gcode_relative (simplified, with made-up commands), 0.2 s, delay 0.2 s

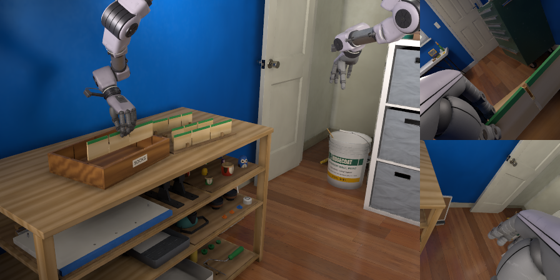R 220 -340 1048, 0 0 -100, 100 0 0, 96, tips 15 -12 123, 26 105 124, 5 106 125, -16 106 122, -40 102 103. L 39 485 893, -13 -8 -99, 71 69 -15, 0, tips 16 -42 124, 21 -56 125, 5 -53 125, -11 -49 121, -29 -51 110. Base. Camera -1400 209 1377, 94 -3 -33, -2 -100 2

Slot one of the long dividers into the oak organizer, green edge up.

T2 G91 G1 X-1.0 Y-2.0 Z-2.2 A0.0 B0.0 C-0.7 S0.0
T2 M100 (thumb) -1.2 0.4 -0.8
